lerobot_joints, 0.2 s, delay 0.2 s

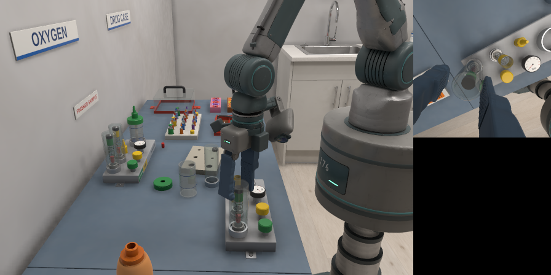R joints -18 31 116 0 33 -101, 486 152 152, 0 0 -100, -87 -49 0, 52. Torso joints 239. Base. Camera 722 763 549, -22 -89 -40, -97 24 -2
{"j1.pos": -18.4, "j2.pos": 30.5, "j3.pos": 116.4, "j4.pos": 0.0, "j5.pos": 33.0, "j6.pos": -100.7, "grip.pos": 58, "t1.pos": 238.5, "forward.pos": 0.0, "left.pos": 0.0, "turn_left.pos": 0.0}

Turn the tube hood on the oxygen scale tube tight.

{"j1.pos": -18.2, "j2.pos": 30.7, "j3.pos": 116.2, "j4.pos": 0.1, "j5.pos": 33.1, "j6.pos": -105.2, "grip.pos": 43, "t1.pos": 238.5, "forward.pos": 0.0, "left.pos": 0.1, "turn_left.pos": 0.0}
